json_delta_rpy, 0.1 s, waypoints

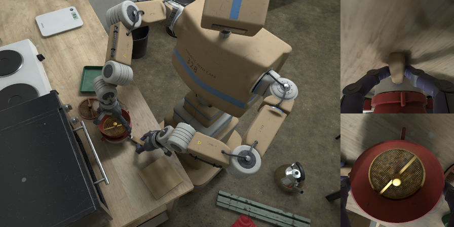R 484 -125 880, 0 -1 -100, 25 -97 1, 126, tips 0 -73 145, 0 72 145. L 449 -8 820, 15 -55 -82, 96 27 0, 15, tips 0 16 146, 0 -15 146. Base. Camera 698 358 1823, -38 -33 -87, -72 69 5

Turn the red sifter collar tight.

{"right": {"position": {"x": -0.8, "y": -0.4, "z": -0.1}, "rotation": {"roll": 0.5, "pitch": -0.2, "yaw": -6.5}, "grip": 0.87, "thumb": {"thumb_x": 0.0, "thumb_y": 23.5, "thumb_z": 5.3}, "index": {"index_x": 0.0, "index_y": -49.5, "index_z": 3.2}}, "left": {"position": {"x": -0.4, "y": -0.8, "z": 0.8}, "rotation": {"roll": 0.0, "pitch": 0.1, "yaw": -0.4}, "grip": 0.00, "thumb": {"thumb_x": 0.0, "thumb_y": -28.1, "thumb_z": -14.2}, "index": {"index_x": 0.0, "index_y": 39.3, "index_z": -25.3}}, "base": {"forward": 0.0, "left": 0.1, "turn_left": 0.0}}
